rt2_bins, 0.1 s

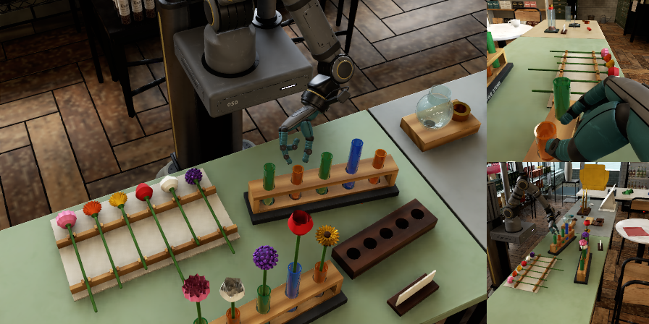R 453 -6 127, 67 -19 -71, -25 -97 2, 12, tips 12 22 105, 12 57 106, 6 37 62. Base. Camera 1194 -455 1102, -60 26 -75, 40 92 0

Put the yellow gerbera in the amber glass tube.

0 125 129 139 128 128 128 231 128 130 127 128 126 127 128 128 128 128 128 128
